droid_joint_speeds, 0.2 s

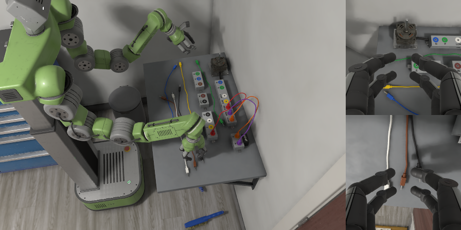R joints 14 6 62 47 64 -153 42, 547 -317 64, 0 0 -100, 99 14 0, 25, tips 18 -21 147, 18 20 146, -18 20 146, -18 -21 146. L joints 6 3 53 83 48 -126 130, 633 237 192, 61 0 -79, -1 -100 0, 24, tips 18 20 146, 18 -20 146, -18 -20 147, -18 20 147. Torso joints 682. Base. Camera 440 -899 1246, 3 56 -82, 99 -14 -6

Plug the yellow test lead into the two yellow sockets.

[-0.28, -0.12, 0.28, -0.26, -0.21, 0.26, 0.16, 0.80, 0.000, 0.000, 0.000, 0.000, 0.000, 0.000, 0.000, 0.000, 0.000, 0.000, 0.000, 0.000, 0.13, 0.13, -0.20, -0.01, 0.37, -0.21, -0.37, 0.84, 0.000, 0.000, 0.000, 0.000, 0.000, 0.000, 0.000, 0.000, 0.000, 0.000, 0.000, 0.000, 0.023, 0.000, 0.000, 0.00]
